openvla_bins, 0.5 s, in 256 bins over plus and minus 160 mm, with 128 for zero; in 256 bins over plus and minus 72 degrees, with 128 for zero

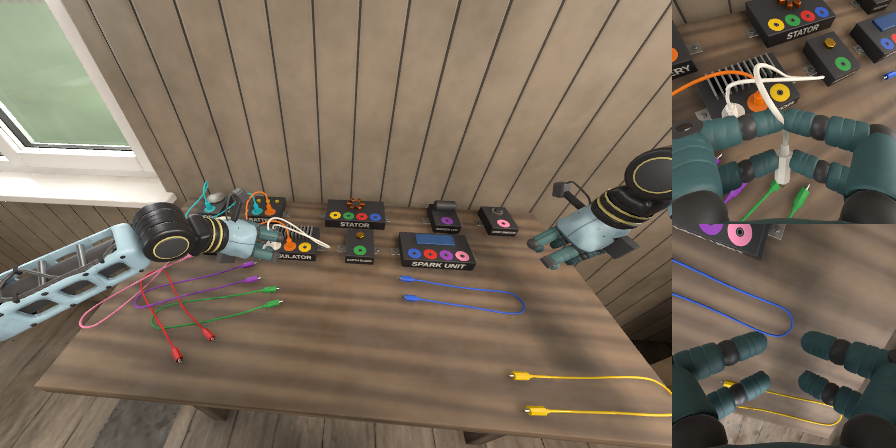R 412 68 490, -5 61 79, 96 -18 20, 22, tips 19 -19 109, 19 20 109, -19 19 109, -19 -19 109. L -137 36 558, 52 11 85, 80 27 -53, 0, tips 19 5 107, 19 -6 107, -19 -11 106, -19 11 106. Base. Camera 528, 0 -74 -68

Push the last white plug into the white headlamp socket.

128 128 128 128 128 128 52 128 128 128 128 128 128 128 128 128 128 128 128 51 93 158 161 143 125 0 128 128 128 128 128 128 128 128 128 128 128 128 128 128 128
